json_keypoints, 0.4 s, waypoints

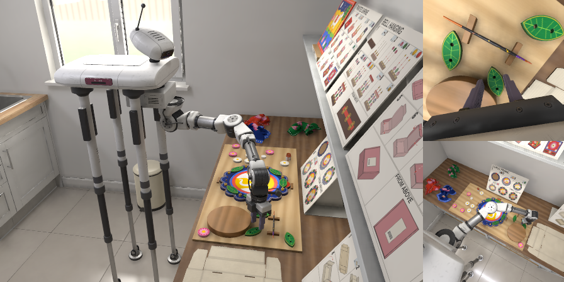R 722 -441 52, -1 0 -100, 65 -76 -1, 43. Base. Camera 785 -1657 1005, -18 88 -43, 98 19 -2
{"arm": {"points": [723.1, -442.0, 172.5, 701.7, -417.8, 52.8, 742.6, -465.2, 52.2]}, "base": [0.0, 0.0, 0.000]}

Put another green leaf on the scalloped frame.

{"arm": {"points": [723.4, -443.9, 170.8, 702.8, -420.0, 50.9, 743.5, -467.5, 50.8]}}
